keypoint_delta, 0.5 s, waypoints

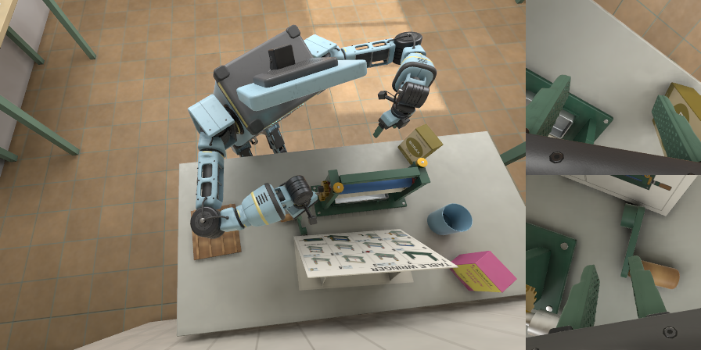R 137 982 236, 18 97 -14, -79 7 -60, 30. L 466 888 548, 0 100 0, 88 0 47, 80. Base. Camera 1962, -2 93 38, 100 2 0

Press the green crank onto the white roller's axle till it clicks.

R510545492475504463457497503 L500500500 B500500500
